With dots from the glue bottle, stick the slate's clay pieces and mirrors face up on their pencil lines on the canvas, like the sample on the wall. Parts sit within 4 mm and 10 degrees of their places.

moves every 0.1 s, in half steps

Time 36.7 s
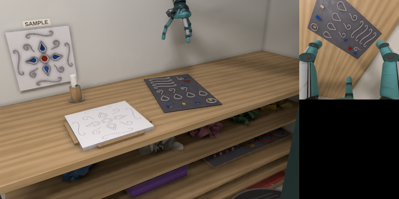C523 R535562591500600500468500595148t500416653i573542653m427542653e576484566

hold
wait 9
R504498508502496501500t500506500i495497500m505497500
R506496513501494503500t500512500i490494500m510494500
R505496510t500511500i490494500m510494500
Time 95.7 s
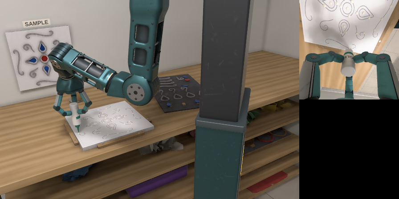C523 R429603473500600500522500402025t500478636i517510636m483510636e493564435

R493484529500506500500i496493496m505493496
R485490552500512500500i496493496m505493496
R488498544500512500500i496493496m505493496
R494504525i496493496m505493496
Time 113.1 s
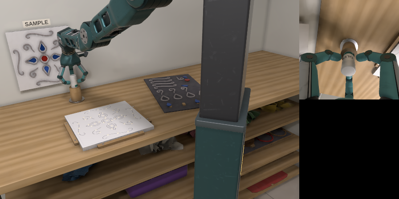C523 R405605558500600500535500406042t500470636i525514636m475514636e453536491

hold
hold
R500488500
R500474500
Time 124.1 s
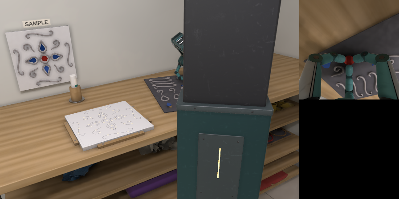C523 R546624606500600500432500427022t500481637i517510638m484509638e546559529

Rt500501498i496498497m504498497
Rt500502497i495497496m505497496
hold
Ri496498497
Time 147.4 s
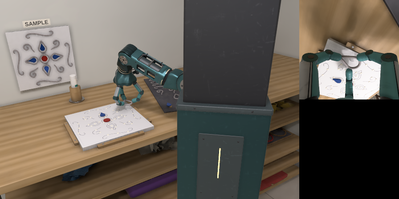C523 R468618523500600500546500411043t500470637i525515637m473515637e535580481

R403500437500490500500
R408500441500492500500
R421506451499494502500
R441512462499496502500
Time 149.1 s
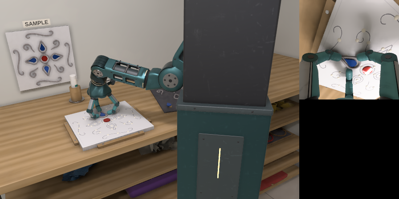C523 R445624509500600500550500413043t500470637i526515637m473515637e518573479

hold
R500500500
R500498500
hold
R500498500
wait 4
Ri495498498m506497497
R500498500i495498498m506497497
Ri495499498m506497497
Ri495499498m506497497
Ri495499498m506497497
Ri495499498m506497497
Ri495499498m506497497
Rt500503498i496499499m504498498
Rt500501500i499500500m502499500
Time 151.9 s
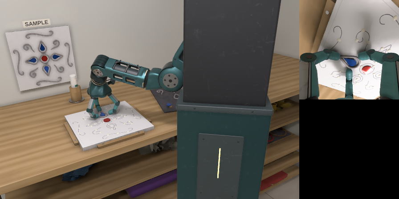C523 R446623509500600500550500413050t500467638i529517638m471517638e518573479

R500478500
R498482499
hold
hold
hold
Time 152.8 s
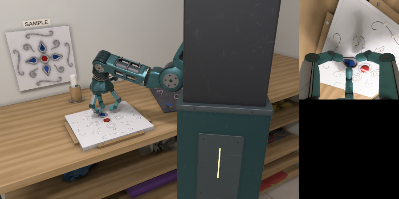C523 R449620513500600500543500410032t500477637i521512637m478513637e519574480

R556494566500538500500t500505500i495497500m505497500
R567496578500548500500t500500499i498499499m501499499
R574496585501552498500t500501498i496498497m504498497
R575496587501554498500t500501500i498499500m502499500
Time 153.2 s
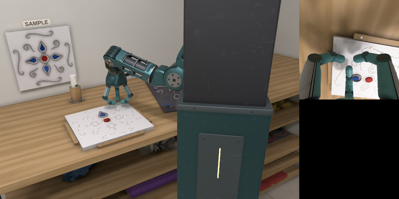C523 R463619529500600500510500401024t500479636i517510636m482510636e524575485

R576500590501556498500t500501500i498499499m503499499
R574500589500556500500t500500501i500500501m500500501
R576500590500554500500i499500500m501500500
R577500588501554498500t500502499i497498499m503498499
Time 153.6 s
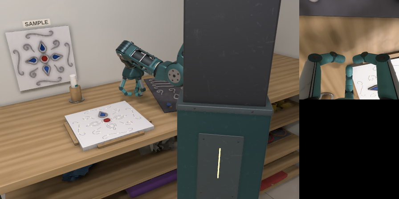C523 R480619549499600499469499405022t500480636i516509636m484509636e526574493

R577500588501554498500t500501500i499500500m500500501
R575498587501554498500t500503499i497499499m503499499
R577500588501554498500t500500501i501501501m499501501
R575500587503552499500
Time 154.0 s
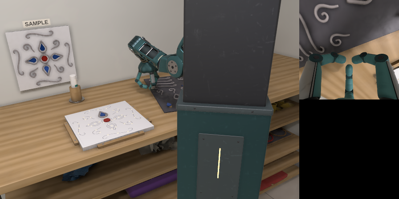C523 R497619568500600499433499426017t500482636i514508635m486508635e528569505

R574500585501550498500
R568500581501546498500
R558504567501538498500
R543510550502528501500
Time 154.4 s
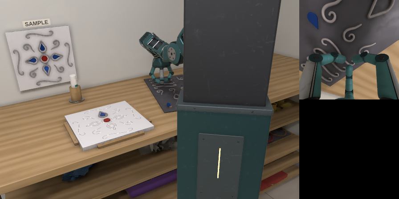C523 R512619585500600499412500453020t500482636i515509636m484509636e529561520

R524514529502516501500
R511516512
R503510503500502500500
hold
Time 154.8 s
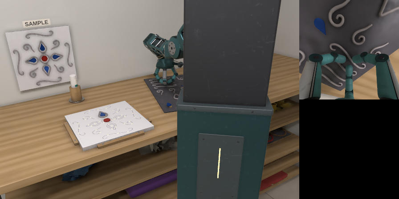C523 R515622589500600499408500460020t500482636i515509636m484509636e530558524

hold
hold
R499512502
R499522502501500498500
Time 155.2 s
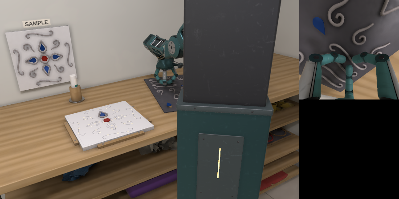C523 R515624589500600499408500460020t500482636i515509636m484509636e530557524

R499518502
R497512501
R500506500
hold
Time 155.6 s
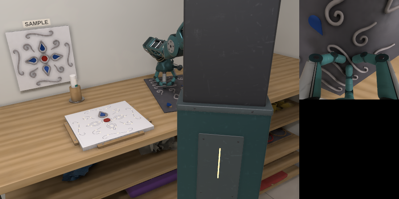C523 R515626589501600500408500460020t500482636i515509636m484509636e529556525

hold
Rt500505500i496498500m504498500
hold
Rt500505500i496498500m504498500
Rt500504500i496498500m504498500
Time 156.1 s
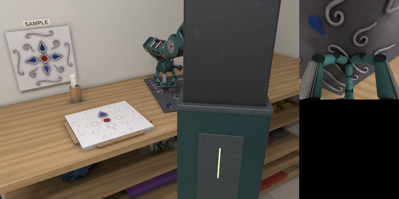C523 R515626589501600500408500460011t500486636i512507636m488507636e529556525

Rt500504500i496498500m504498500
Rt500504500i496498500m504498500
Rt500499500i500500499m505497500
Rt500499499i500500499
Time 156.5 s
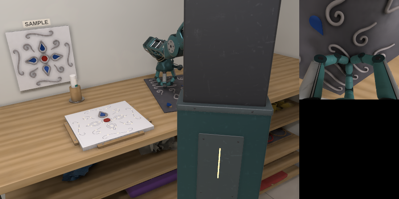C523 R515626589500600500408500460007t500489637i511506638m490506638e529556525

Rm506497499
Rt500503498i496498498m502499497
Rt500505497i494496496m504498495
Rt500505498
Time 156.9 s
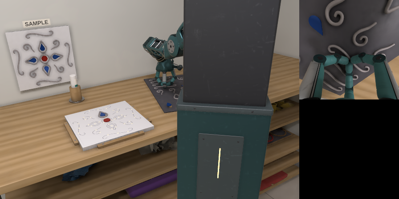C523 R515626589501600500408500460005t500490635i512507637m492504637e529556525

hold
hold
hold
hold
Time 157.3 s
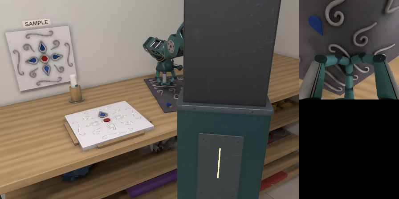C523 R515626589501600500408500460004t500491635i512507637m493504636e529556525

R500490500
R499478497500498500500
R494468487500492500500
R486464470500484500500
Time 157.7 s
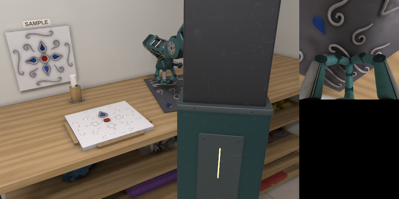C523 R515622588500600500409500458004t500491635i512507637m493504636e529558523

R473474441500466500500
R460484416500450500500
R453492399500440500500
R449498391500434500500
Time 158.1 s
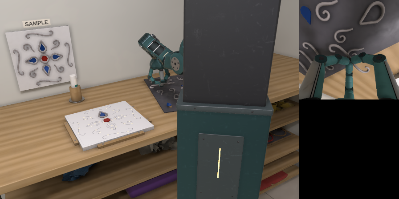C523 R507618572500600500428501430004t500491635i512507637m493504636e532571506

R449502391498432499500
R448502393497430501500
R450500396499428502500
R448500393499426502500
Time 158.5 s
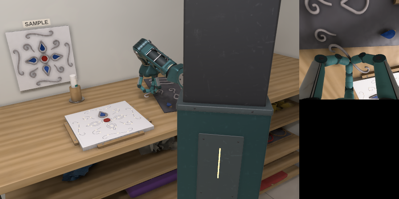C523 R495618548501600501474501403004t500491635i512507637m493504636e537579488

R449500391497426501500
R450500394498426499500
R451502398498426499500
R453504403497428501500
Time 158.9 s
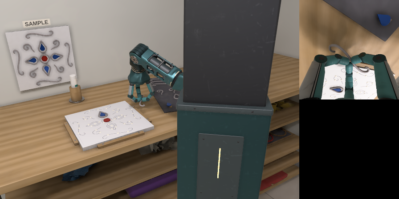C523 R484618525501600501529500404004t500491635i512507637m493504636e543582478

R459508418497440501500
R470512438497454501500
R481516462497470501500
R489518482497486501500
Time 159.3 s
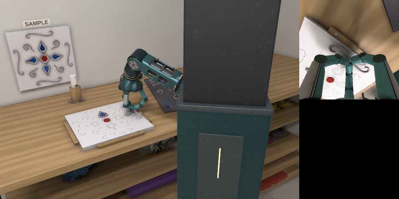C523 R477620511501600501562500421004t500491635i512507637m493504636e546583474

R496512492
hold
hold
hold
R500506500500498500500
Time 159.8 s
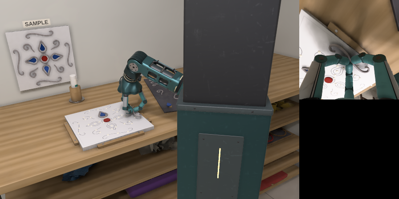C523 R477622510500600500563500422004t500491635i512507637m493504636e547583474

R498512499
R500512500500498500500
R500510500
hold
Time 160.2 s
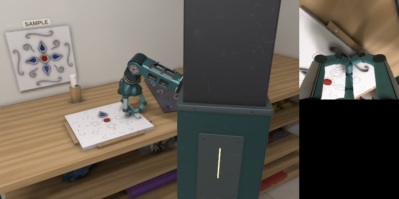C523 R476624510500600500564500423004t500492635i512507637m493504636e547583473

hold
hold
Ri493496497
Rt500498500i496498498m500500498
Rt500493501i501501499m495503500
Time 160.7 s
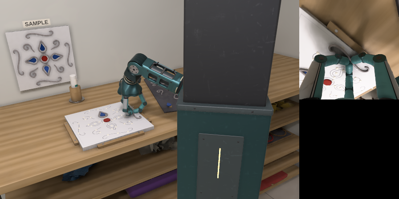C523 R476624510500600500564500423005t500491635i512507636m492505636e547583473

Rt500489502i504502500m491505501
Rt500491501i505503500m491505501
Rt500494501
Rt500496500m496502500
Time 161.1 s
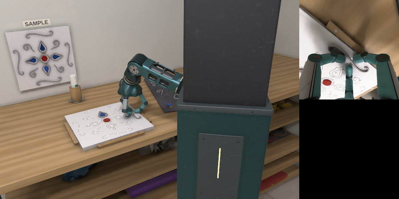C523 R477624510500600500564500423022t500481636i517510636m484509636e547583473

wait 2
Rt500499501
Rm500500501
hold
R500498500t500500501
R500488500
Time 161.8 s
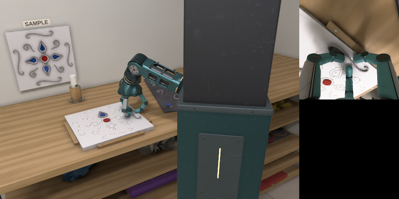C523 R477624510500600500564500423024t500479637i517510636m482510637e547583473

R500480500t500501500
R500484500
hold
hold
hold
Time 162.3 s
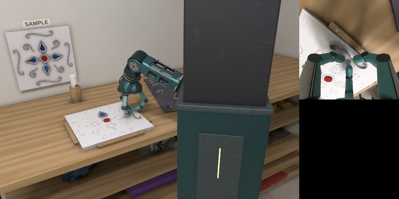C523 R477621510500600500564500423024t500480637i517510636m482510637e547583474

R503498511500504500500t500501499i499499500m502499499
R509496524500508500500t500503498i496498498m505497497
R516494541500514500500t500501499i499500500m501499499
R523492560500520500500t500502499i497499498m503498498
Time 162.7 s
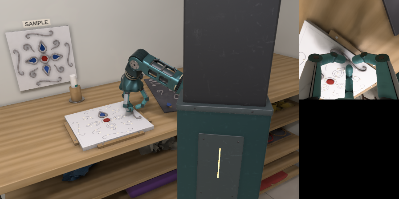C523 R479621515500600500560500420018t500482635i515509635m485508635e546583475

R531492581500528500500t500500501i501501501m499501501
R538492596502532501500
R542494604502534501500
R545496609501534498500
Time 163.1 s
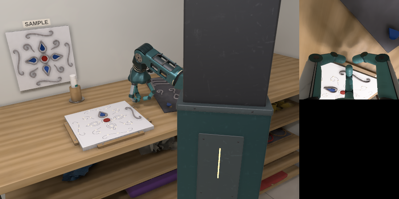C523 R487619535500600500540500408020t500482636i516509636m485509636e544582480

R544498611501532498500
R544500611503532499500
R544500611502530501500
R544500611502528501500
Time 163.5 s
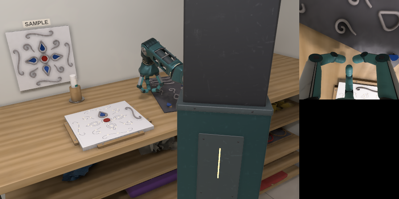C523 R497619559500600499517499401020t500482636i516509636m484509636e540578492

R544498611503526499500
R543498608503524499500
R542500606502522501500
R539500601502518501500
